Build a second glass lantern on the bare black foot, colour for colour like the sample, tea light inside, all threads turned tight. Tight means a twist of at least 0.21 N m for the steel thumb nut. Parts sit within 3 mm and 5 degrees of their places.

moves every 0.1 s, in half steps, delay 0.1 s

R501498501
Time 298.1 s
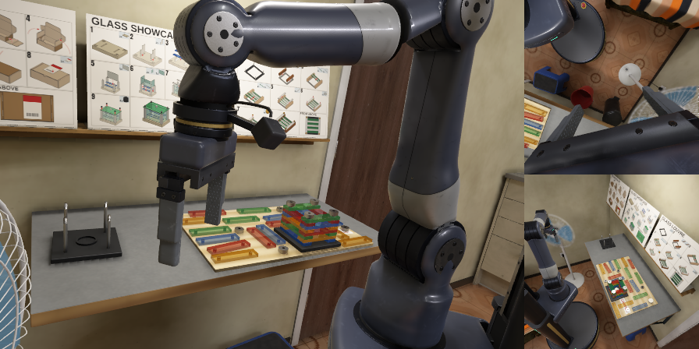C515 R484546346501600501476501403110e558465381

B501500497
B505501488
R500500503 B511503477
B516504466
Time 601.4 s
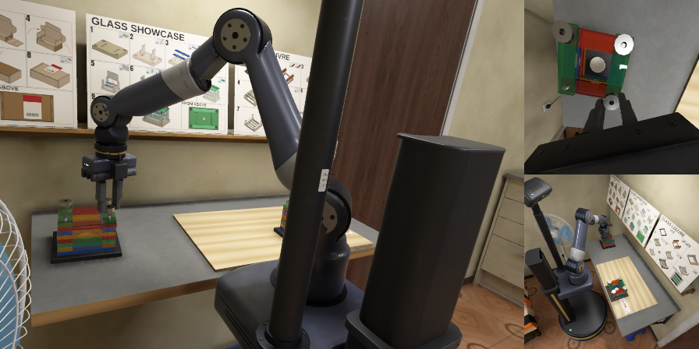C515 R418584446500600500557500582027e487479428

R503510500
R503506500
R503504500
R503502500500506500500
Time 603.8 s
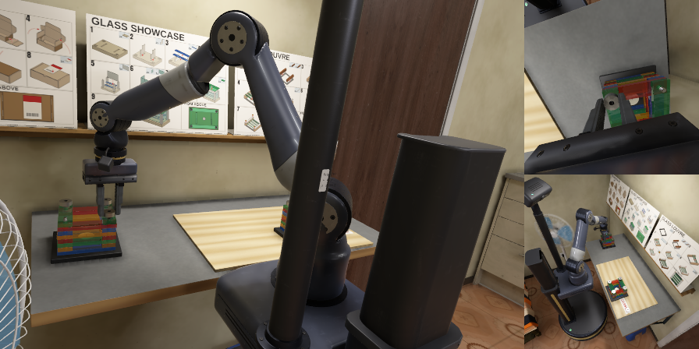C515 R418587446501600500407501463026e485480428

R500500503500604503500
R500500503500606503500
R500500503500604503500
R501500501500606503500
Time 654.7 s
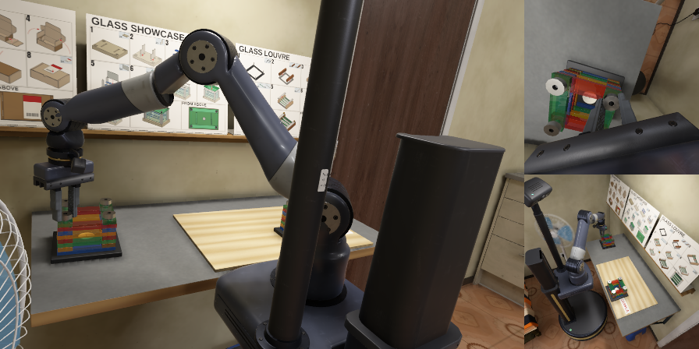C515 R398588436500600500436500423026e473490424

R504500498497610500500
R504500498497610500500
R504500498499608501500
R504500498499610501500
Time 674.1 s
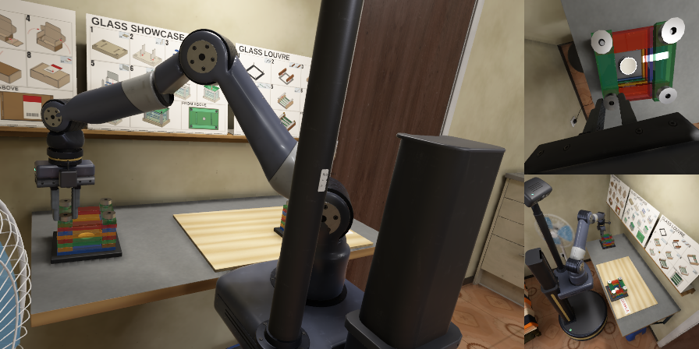C515 R398588436500600500591500541026e473490424

R503498500499608501500
R503498500499608501500
R503498500499610501500
R503498500499608501500
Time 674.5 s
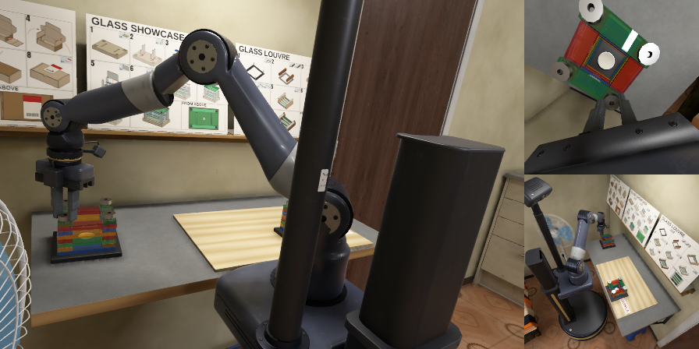C515 R398588436500600500592500461026e473490424

R503498500499608501500
R503498500499610501500
R503498500499610501500
R503498500499610501500
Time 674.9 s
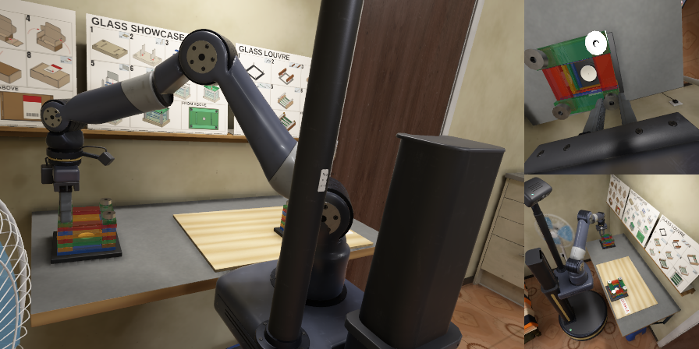C515 R398588436500600500543500410026e472490424

R503498500499608501500
R503498500497608500500
R503498500497610500500
R503498500499610501500
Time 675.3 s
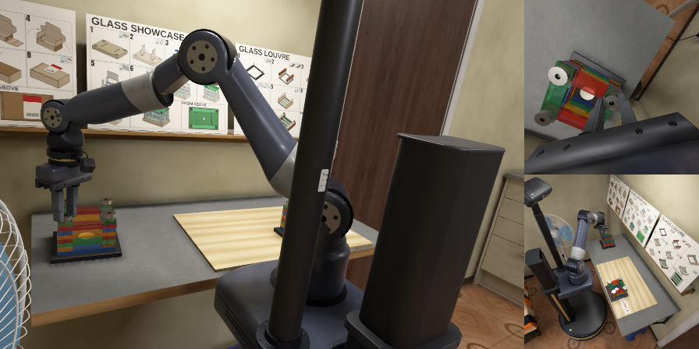C515 R398588436500600500453501412026e472490424

R503498500499608501500
R503498500499608501500
R503498500499610501500
R503498500499606501500
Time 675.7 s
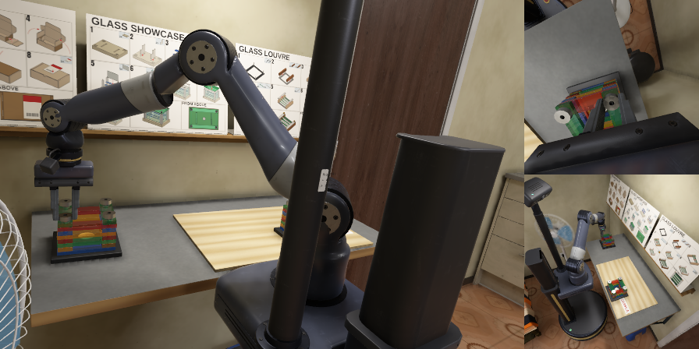C515 R398588436500600501403501474026e472490424

R503498500500486500500
hold
hold
hold
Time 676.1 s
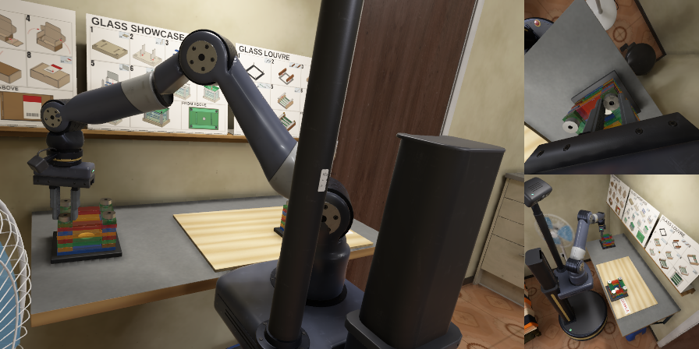C515 R398588436500600500402500480026e472490424

hold
R503498500500498500512
hold
hold
hold
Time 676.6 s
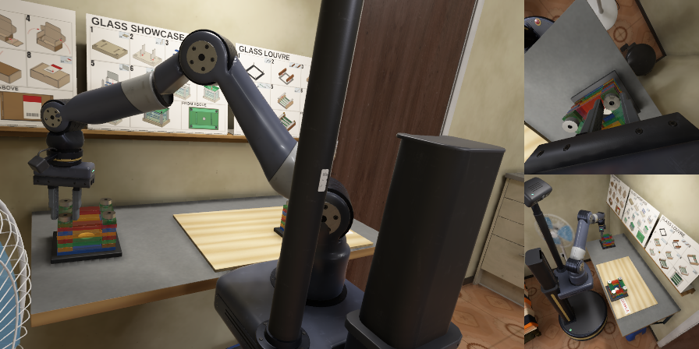C515 R398588436500600500402500479038e472490424

hold
hold
R503480500
R504462501
R514450502
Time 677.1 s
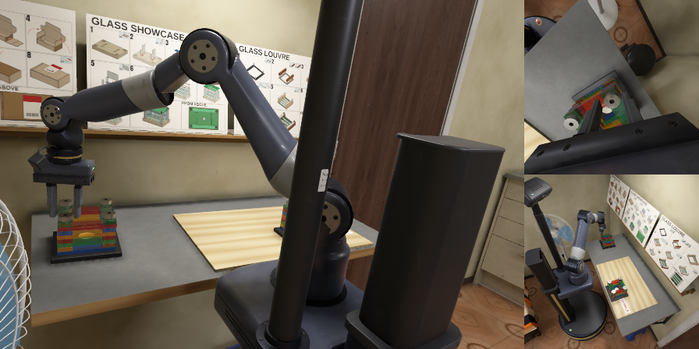C515 R398584436500600500402500479038e474488424

R530446506500500500512
R556440511
R577442514
R588446517
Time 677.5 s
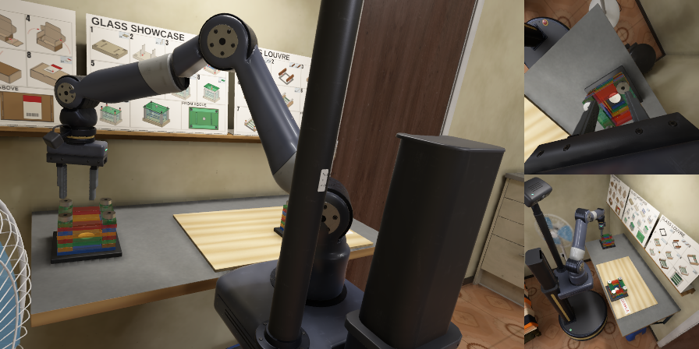C515 R409572438500600500402500479050e485479424

R593452518
R593460518
R588470517500500500500
R568488515
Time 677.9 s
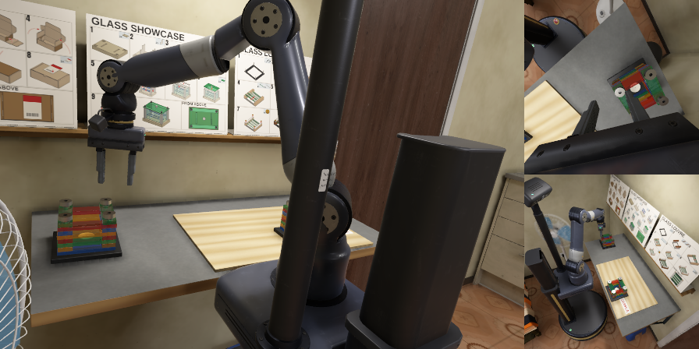C515 R426564441500600500402500479050e499471423

R546504510
R520508505
hold
R503500500
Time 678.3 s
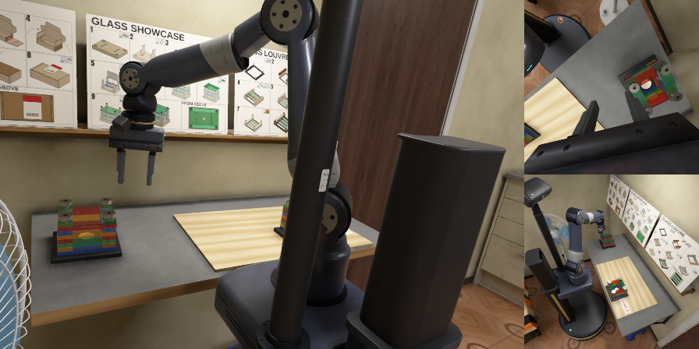C515 R434564443500600500402500479050e508468423

hold
hold
hold
hold
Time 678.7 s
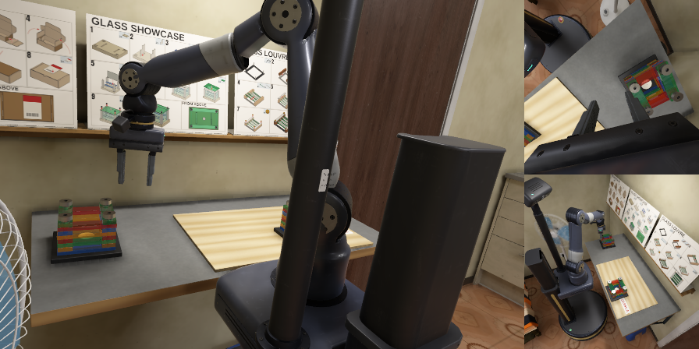C515 R434564443500600500402500479050e508468423

hold
hold
hold
hold
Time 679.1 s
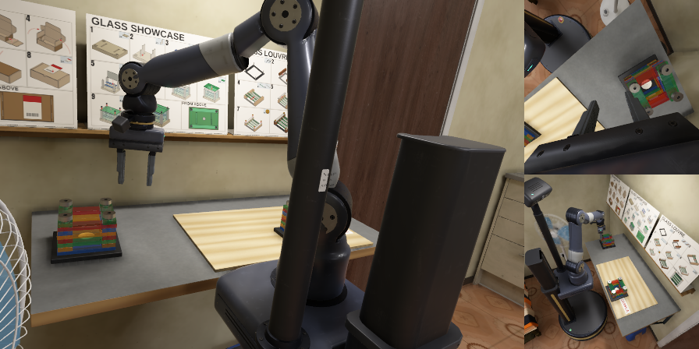C515 R434564443500600500402500479050e508468423

done
